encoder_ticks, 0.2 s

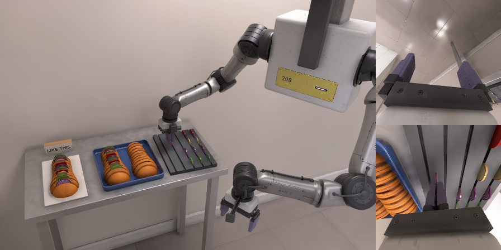R joints -35 32 26 110 40 -86 106, 201 -519 72, 0 0 -100, -90 43 0, 2. L joints 36 10 -62 87 36 -97 60, 450 -3 106, 0 0 -100, 0 -100 0, 94. Torso joints 561. Camera 1164 311 917, -68 -51 -52, -62 78 4
1649,2417,2343,3303,2506,1069,3254,2,2455,2157,1347,3043,2454,943,2730,94,561

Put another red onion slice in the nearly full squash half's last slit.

1733,2499,2266,3263,2541,1056,3142,4,2455,2158,1347,3043,2454,943,2730,94,561
